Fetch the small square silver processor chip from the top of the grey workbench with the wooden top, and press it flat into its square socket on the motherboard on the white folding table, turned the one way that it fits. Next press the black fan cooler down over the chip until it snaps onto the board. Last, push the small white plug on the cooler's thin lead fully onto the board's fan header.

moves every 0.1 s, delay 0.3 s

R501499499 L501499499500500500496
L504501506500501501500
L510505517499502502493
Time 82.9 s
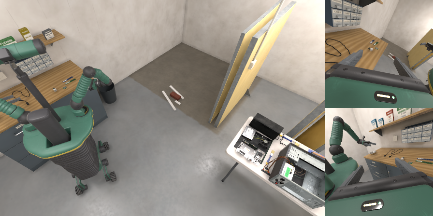C550 R302787558402514489489502599110e356713522 L157793526545531584589482459110e178713460

L517510529498503504500
L522514538497504505493
L524516542496505505500
L525517543496505506493
L524516543497504506500
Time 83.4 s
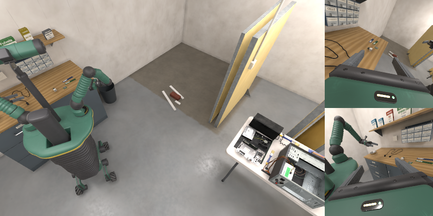C550 R302787558402514489489502599110e356713522 L162797535546534582589485456093e178714463

L524516543497504506493
L524516543497504506500
L524517543496504506493
L524516544496504506500
L524516544497505506493
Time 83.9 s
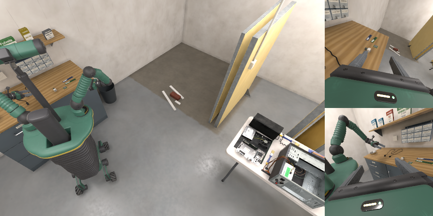C550 R302787558402514489489502599110e356713522 L174806559550544575585491449078e179716475

L524516544497505506500
L524516543497504506493
L524516543497504506500
L523516543497504506493
L523516543497504506500
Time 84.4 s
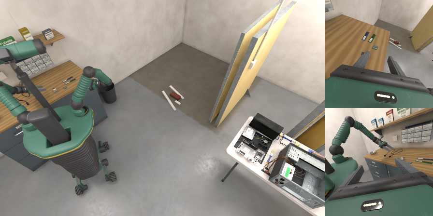C550 R302787558402514489489502599110e356713522 L187816583552553567581495441058e181722490

L522517542497504506500
L520519537497503505500
L518522530498502503500
R499498498 L513523521
L509522513501500501497
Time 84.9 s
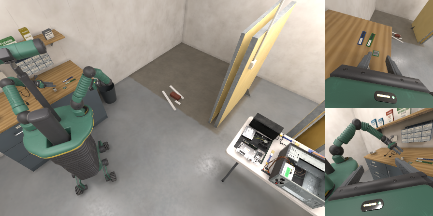C550 R302787558402514489489502599110e356713522 L198824603552562559576499435050e187733507

L505517507501499501497
L503511504
L502505502
L500502500500500500500
L499500499
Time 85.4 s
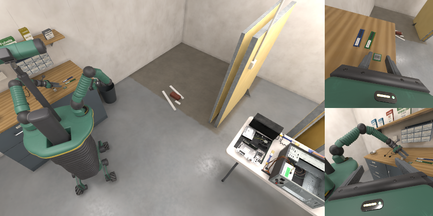C550 R302787558402514489489502599110e355713522 L206837615551564557575500433047e190744516

hold
hold
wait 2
L500497498
L499497497
hold
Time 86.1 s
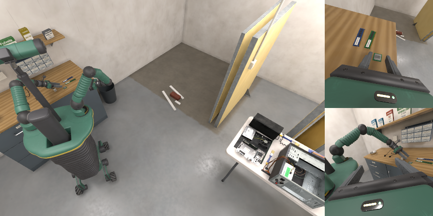C550 R302787558402514489489502599110e355713522 L206838615551564557575500433047e191746517

hold
L500498499
hold
L502501501
L506508506
L509515510
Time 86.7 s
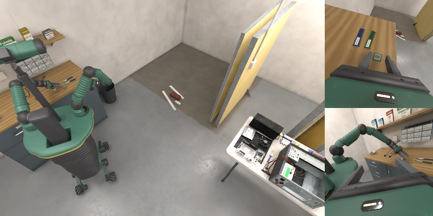C550 R302787558402514489489502599110e355713522 L206838615551564557575500433047e191746517

L510516512
L508514510501499500500
L506511506
L504509502
L501507501
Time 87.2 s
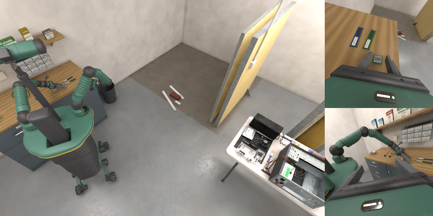C550 R302787558402514489489502599110e355713522 L210844620551565557575500433047e192752520

L500506500
L500505500
L501503500
L500501499
hold
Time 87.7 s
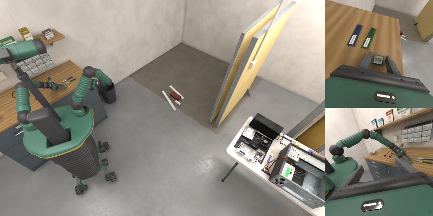C550 R302787558402514489489502599110e355713522 L211849622550564558575500434047e193757522

L500501499
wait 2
L500500499
L500499499
L500497499
hold
L500497499500500500500
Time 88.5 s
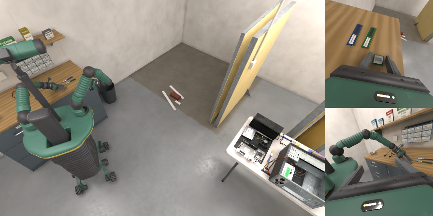C550 R302787558402514489489502599110e356713522 L211850622551564558575500434047e193758522

hold
L499498498500500500460
L499498498500500500460
L500498499500500500460
L500498499500500500471
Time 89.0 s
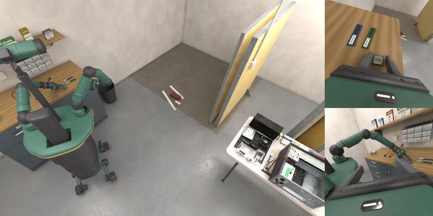C550 R302787558402514489489502599110e355713522 L211850622551564558575500434047e193758522

hold
hold
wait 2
L500492498
L500484498
L500477496
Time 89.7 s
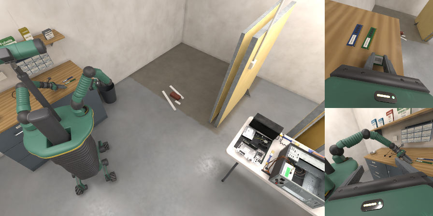C550 R302787558402514489489502599110e355713522 L211849622550564557575500434028e193757522

L500473491
L501471481
L503471471
L505472462
L505474459e499463476
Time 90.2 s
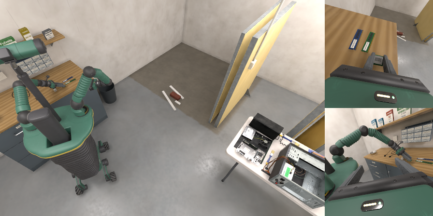C550 R302787558402514488489502599110e355713522 L212842620550564558575500434028e193750520

L504480465e501471480
L503486475
L502491486
L500495493
L500498496
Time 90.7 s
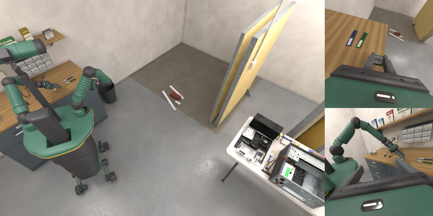C550 R302786557402514488489502599110e355713522 L214828602550564558575501434028e192730508

hold
hold
hold
B498498500
B492491498
B484481497
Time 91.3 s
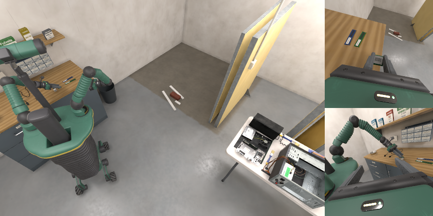C550 R302787558402514489489502599110e355713522 L214826599551564557575500434028e192727506

L504496498 B475471496
B468463494
B463458493
B460455492
B459454492
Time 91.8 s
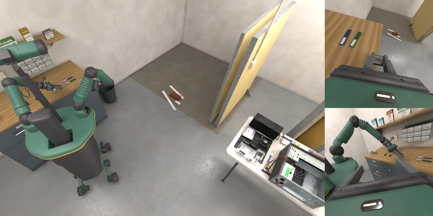C550 R310786554402515489489502599110e365713518 L223827597552564557575499433028e202727503

B460456492
B463459493
B468464494
B475471495
B483480496
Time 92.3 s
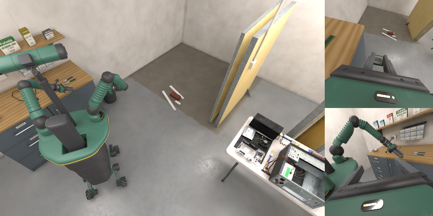C550 R347787543401514492492502600110e398713505 L260826588553565556573500431028e234727495

B491490498
B497496498
R494498499 B497493495
B493485490
B489476484
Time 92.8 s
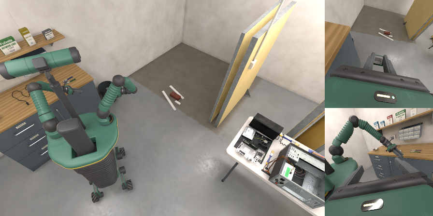C550 R366787536401514494494502600110e416712497 L281826582553565555572500430028e252727490

B485468479
B481461475
B478456471
B476452467
B473448464
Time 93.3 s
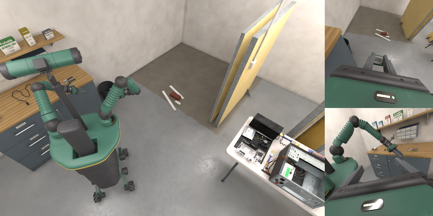C550 R375786533401515498498502600110e430713492 L291827583556564553569499427028e265727492

B471445461
B470442459
B469439458
B468438458
B469439458
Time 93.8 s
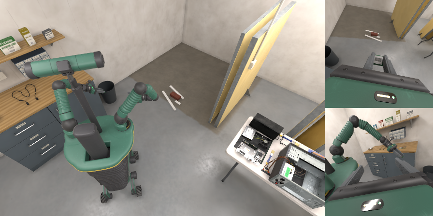C550 R422787522402514511512502599110e466713475 L346827582563564544558500418028e303727496

B470441459
B471443461
B472446463
B474450465
B477455469
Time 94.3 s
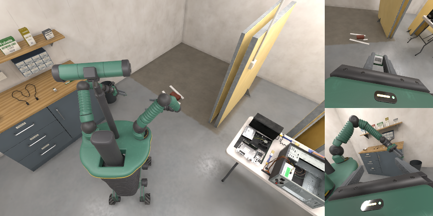C550 R473787500405514527528502596110e507713447 L407826572568565534544500410028e350727494

B481461473
B484467477
B487474482
B491481488
B495489493
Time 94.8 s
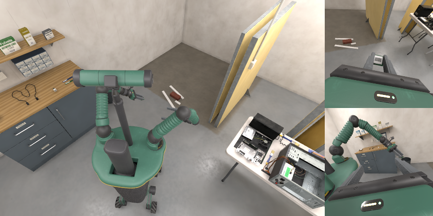C550 R509787477409514539540502592110e536712420 L453826557572565525532500405028e386727487

B498495496
B500494496
B501487492
B501477487
B501468482
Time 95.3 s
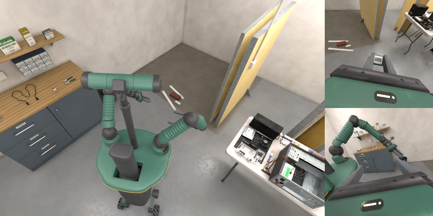C550 R520787469411514543544502590110e545712410 L468826551573565522528500404028e398727484

B501460477
B501454473
B500448469
B500443465
B500439463
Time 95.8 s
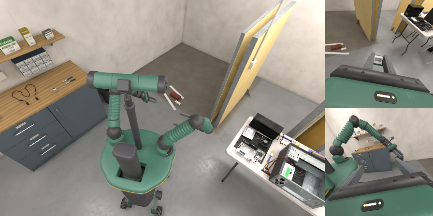C550 R536786463413515548549502587110e560713403 L489826548575564517523500403028e417727484

B500436461
B500433459
B500431458
B500431459
B501432459
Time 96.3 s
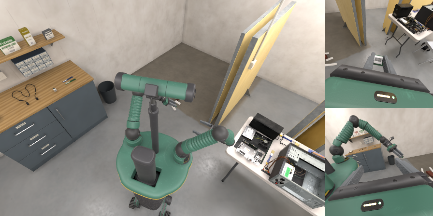C550 R572786446420514558559502581110e591713381 L535826536576564508511500401028e461727481

B501435460
B500438463
B500443466
B500448468
B501454472
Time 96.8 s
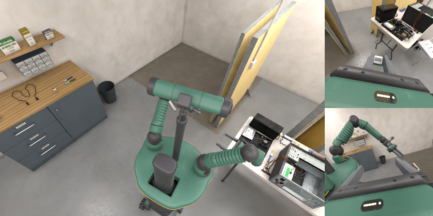C550 R619787415431514571572502569110e623713351 L599826510576565495493500400028e510727471

B501461476
B501468481
B500476486
B500485491
B500494496
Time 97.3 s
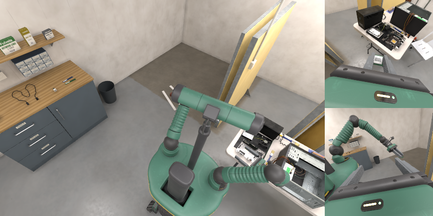C550 R645787391439514578579502561110e643712326 L635826488575565487483500401028e545727458

B502494498
B506484496
B510471492
B513459489
B515450486
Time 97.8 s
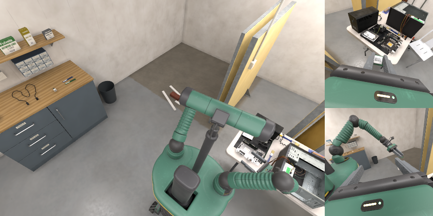C550 R654786382442514580581502558110e648712319 L647826479575564484479500402028e554727453

B517444485
B518442484
B519443483
B518446484
B516451486
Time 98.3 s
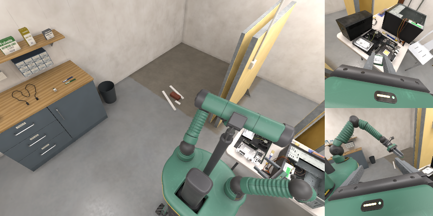C550 R674786372445515582584502555110e670713305 L671827469574564481475500403028e582727444

B513458488
B510468491
B507479494
hold
hold
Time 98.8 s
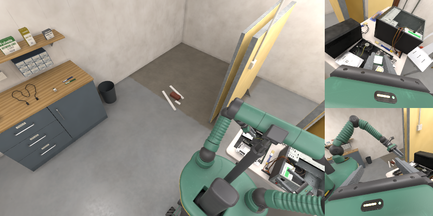C550 R707787351451514586587502550110e695713289 L711827448572565476469500405028e615727432

hold
hold
hold
hold
hold
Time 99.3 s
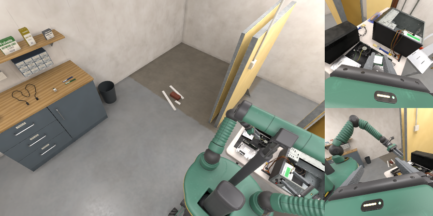C550 R711786349452515586587502549110e698712286 L715826446573564476468500405028e620727430

hold
hold
hold
hold
Le496502505
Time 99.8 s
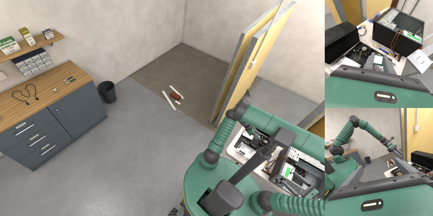C550 R712787348451514586587502549110e699713285 L716826445572564476468500405028e621727429

L499499499e488506513
Le481509518
Le480511519
Le481512518
Le482513517
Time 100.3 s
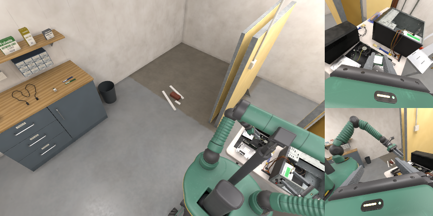C550 R712787348451514586587502549110e699713285 L716827445572565476468500405028e618728432

Le484513515
Le486514514
Le487514513
Le488514511
R500500502500501500500 L498499499500499500500e489512509
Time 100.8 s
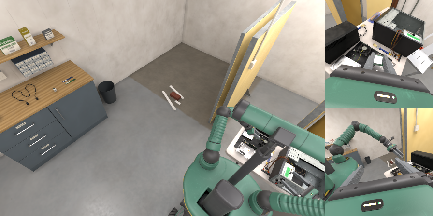C550 R711787348451514586587502549110e699713285 L716826445572564476468500405028e608734441

R505505513498505500500 L496502497500496500500e490507506
R511511525496509500500 L494506495500491499500
R518517537494512500500 L492511492500486499500
R522521544493515500500 L490514490500484500500
R523523547493517500500 L488515490500483500500
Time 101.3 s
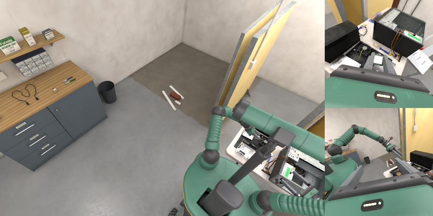C550 R713788350454515588589503546110e700713286 L716827445573564478471500404028e602740446

R523523547492518500500 L488515489500482500500
R524523547492518500500 L488515490500482500500e501512505
R524523546492518499500 L488514489500482500500
R524523546492518499500 L488514489500482500500
R525523545492518500500 L488514490501482500500
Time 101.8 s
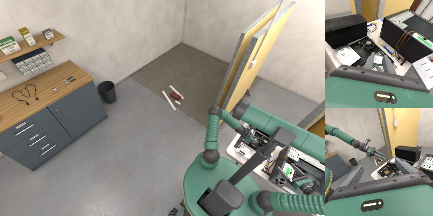C550 R724799373478525594597508521110e704714292 L711835440577564500500500400028e597743448

R524523545492518500500 L488515490501482500500
R524523545492518500500 L488515490500482500500
R523523545492518500500 L488514490500482500500
R523523544492518500500 L487514490501482500500
R523523543491518499500 L487515489501482500500
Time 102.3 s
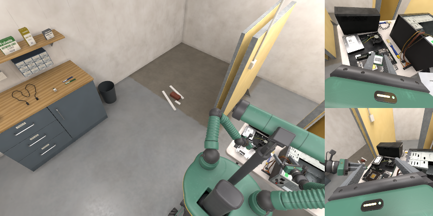C550 R737812398507538592599508490110e711718303 L705843434573564525532500405028e602753451

R522522542492517499500 L487514490501483499500
R517517534494514500500e488508556 L489511492500486499500
R513514526495511500500e477504556 L491509494500488500500
R511512522495510499500e461502566 L492507494500490500500
R512510523495510499500e445507574 L492509494501492500500
